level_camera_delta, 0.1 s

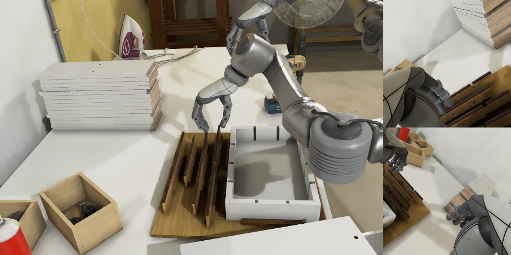R 158 407 1166, 0 100 0, -99 0 -15, 104, tips 9 -10 133, 25 112 135, 7 113 135, -11 113 131. L 17 516 895, -1 100 0, 100 1 -6, 31, tips 15 -27 134, 25 -76 135, 6 -72 135, -11 -73 131. Base. Camera 676, -4 51 86, 100 9 0

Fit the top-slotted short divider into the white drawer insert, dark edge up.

R500500500 L505528544500505503484t501491500i500511500m500505500r500505500 B500500500
